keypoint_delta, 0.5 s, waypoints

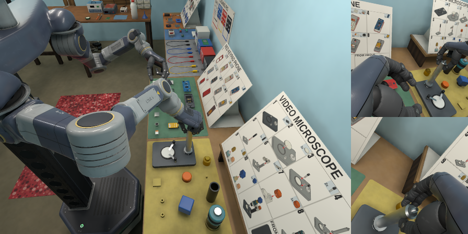R 61 574 498, 0 100 1, 100 0 3, 17, tips 15 29 124, 23 61 125, 6 61 125, -10 43 56, -22 42 51. L -82 491 735, -5 58 -82, -100 0 6, 30, tips 15 -24 124, 24 -69 126, 6 -69 125, -10 -40 66, -22 -39 60. Base. Camera 739, 0 71 71, 100 -1 0

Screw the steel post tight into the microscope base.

R498499502526500517475500478t503519494i498488496m500488495r500500500l501500500 L499500500496499501505499500t500500500i500500500m500500500r500500500l500500500 B500500500
